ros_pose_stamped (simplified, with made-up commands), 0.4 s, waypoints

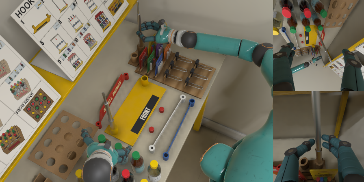R 672 -480 156, 98 1 -21, 1 -100 1, 18, tips 0 -18 146, 12 16 147, -12 18 147. L 481 94 303, 36 -54 -76, 93 12 35, 126, tips 0 75 145, 12 -74 147, -12 -74 147. Base. Camera 168 352 1208, 30 -44 -85, -88 -48 -6
right_pose: {position: {x: 0.6715, y: -0.4801, z: 0.1558}, orientation: {x: 0.778, y: 0.007, z: 0.629, w: 0.001}}
right_gripper: {position: 0.0179}
right_thumb: {thumb_x: 0.0000, thumb_y: -0.0181, thumb_z: 0.1455}
right_index: {index_x: 0.0115, index_y: 0.0162, index_z: 0.1471}
right_middle: {middle_x: -0.0115, middle_y: 0.0175, middle_z: 0.1465}
left_pose: {position: {x: 0.4813, y: 0.0944, z: 0.3027}, orientation: {x: 0.659, y: 0.669, z: -0.070, w: 0.337}}
left_gripper: {position: 0.1261}
left_thumb: {thumb_x: 0.0000, thumb_y: 0.0751, thumb_z: 0.1454}
left_index: {index_x: 0.0115, index_y: -0.0740, index_z: 0.1466}
left_middle: {middle_x: -0.0115, middle_y: -0.0740, middle_z: 0.1466}
base: {forward: 0.0000, left: 0.0000, turn_left: 0.000}

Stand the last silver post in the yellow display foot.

right_pose: {position: {x: 0.6716, y: -0.4803, z: 0.1560}, orientation: {x: 0.778, y: 0.007, z: 0.629, w: 0.001}}
right_gripper: {position: 0.0000}
right_thumb: {thumb_x: 0.0000, thumb_y: -0.0153, thumb_z: 0.1453}
right_index: {index_x: 0.0115, index_y: 0.0122, index_z: 0.1463}
right_middle: {middle_x: -0.0115, middle_y: 0.0096, middle_z: 0.1466}
